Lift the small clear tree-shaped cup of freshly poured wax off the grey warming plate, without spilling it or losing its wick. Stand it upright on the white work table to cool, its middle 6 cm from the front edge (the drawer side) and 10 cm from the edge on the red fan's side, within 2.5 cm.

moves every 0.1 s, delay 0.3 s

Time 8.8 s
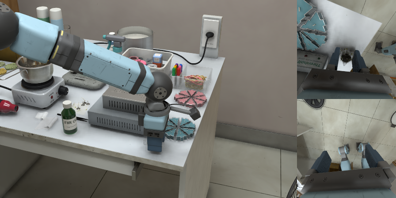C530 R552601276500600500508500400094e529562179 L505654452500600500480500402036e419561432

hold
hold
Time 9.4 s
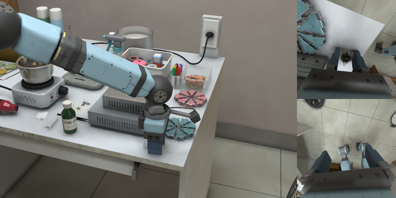C530 R552602276500600500508500400094e529562179 L506655452500600500480500402036e420561432

hold
L500498500
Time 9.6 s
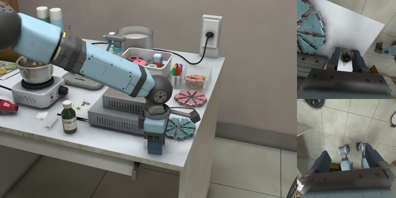C530 R552602276500600500508500400094e529562179 L505656452500600500480500402045e420561432

L500495500
L500491500
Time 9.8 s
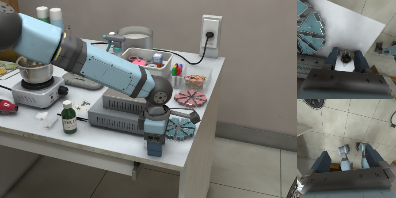C530 R552602276500600500508500400094e529562179 L506656452500600500480500402047e421561432

L499482500
L499473500
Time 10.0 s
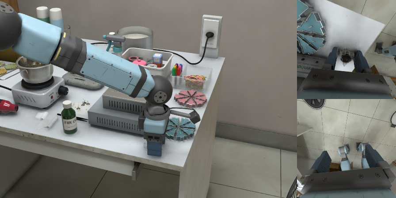C530 R552602276500600500508500400094e529562179 L506656452500600500480500402047e421561432

L497465497
L494461494
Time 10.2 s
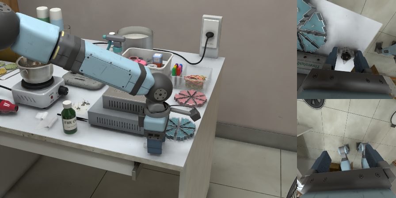C530 R552602276500600500508500400094e529562179 L505653452500600500480500402047e419561432

L491466492e478499500
L489474490500500500521
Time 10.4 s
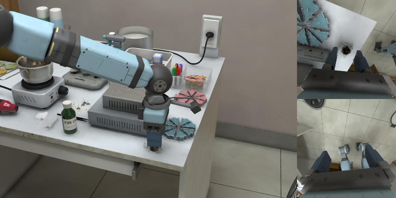C530 R552602276500600500508500400094e529562179 L505646452500600500480500402047e416561432

L490484491
L493492494
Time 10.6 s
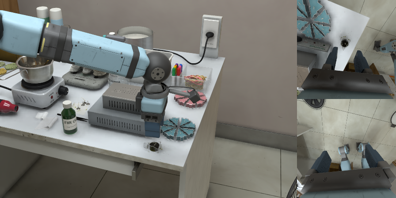C530 R552602276500600500508500400094e529562179 L504637451500600500480500402047e411561432

hold
hold
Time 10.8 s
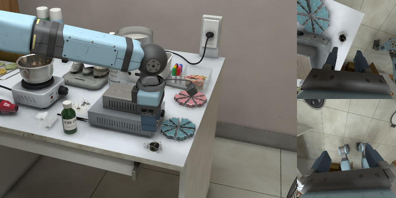C530 R552602276500600500508500400094e529562179 L501632448500600500480500402047e406561432

L500500500
hold
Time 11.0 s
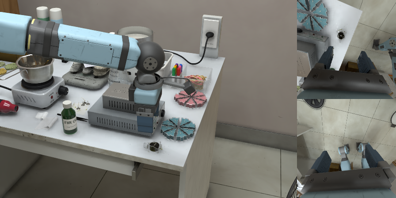C530 R552602276500600500508500400094e529562179 L500631447500600500480500402068e404562432

hold
hold
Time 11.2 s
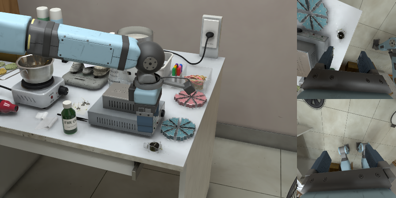C530 R552602276500600500508500400094e529562179 L500631447500600500480500402068e404562432

hold
hold
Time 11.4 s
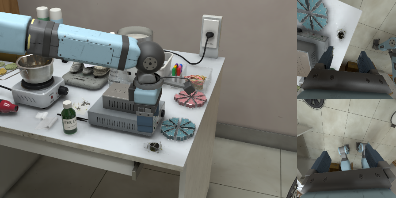C530 R552602276500600500508500400094e529562179 L500631447500600500480500402068e404562432

hold
hold
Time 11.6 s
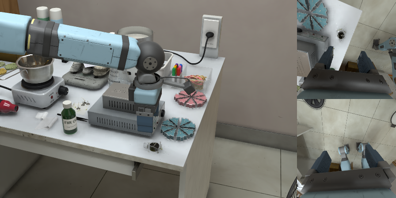C530 R552602276500600500508500400094e529562179 L500631447500600500480500402068e404562432

hold
hold
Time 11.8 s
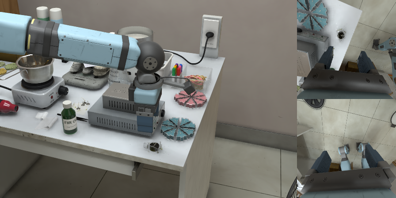C530 R552602276500600500508500400094e529562179 L500631447500600500480500402068e404562432

hold
hold
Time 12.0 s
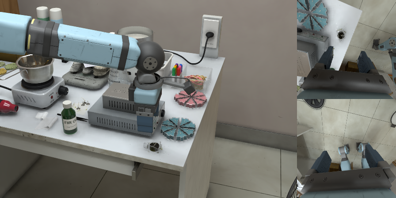C530 R552602276500600500508500400094e529562179 L500631447500600500480500402068e404562432

hold
hold
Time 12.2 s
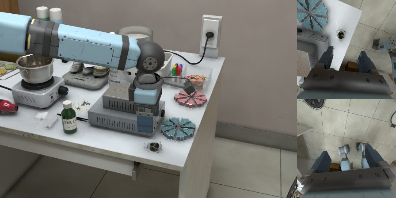C530 R552602276500600500508500400094e529562179 L500631447500600500480500402068e404562432

hold
hold
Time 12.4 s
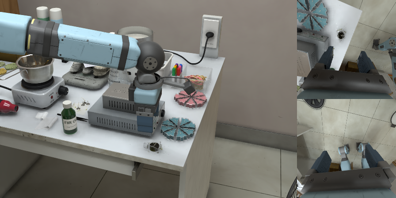C530 R552602276500600500508500400094e529562179 L500631447500600500480500402068e404562432

hold
hold
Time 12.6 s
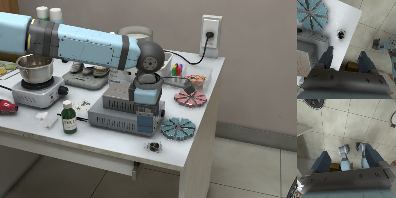C530 R552602276500600500508500400094e529562179 L500631447500600500480500402068e404562432

done
